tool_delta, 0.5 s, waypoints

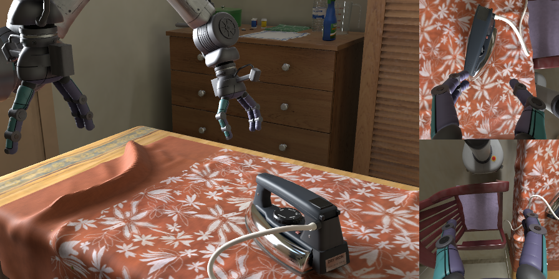R -177 175 535, 0 100 0, 58 0 82, 83, tips 0 -50 96, 8 49 97, -8 49 97. L 54 276 849, 26 92 -29, -74 0 -67, 53, tips 0 33 97, 8 -31 97, -8 -31 97. Camera 484, 0 33 94, 100 1 0

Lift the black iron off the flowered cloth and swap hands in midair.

R500500500 L488438580487545521505t500502499i500496500m500496500
